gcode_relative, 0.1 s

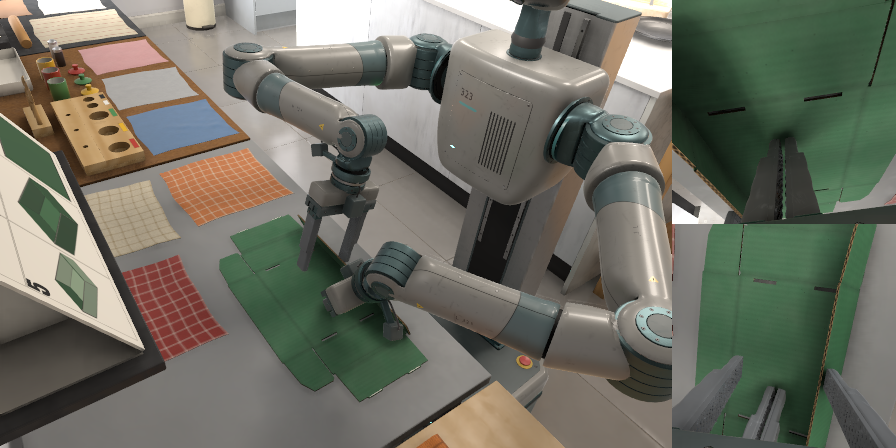R 530 -9 857, 26 -1 -97, -97 5 -26, 90. L 553 50 799, -3 -58 -81, 100 -5 0, 4. Base. Camera 981 570 1549, -49 -60 -64, -79 61 4

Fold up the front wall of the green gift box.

T1 G91 G1 X5.8 Y0.1 Z6.4 A0.2 B0.8 C0.0 S89.7
T2 G91 G1 X0.0 Y0.0 Z0.0 A0.0 B0.0 C0.0 S7.2
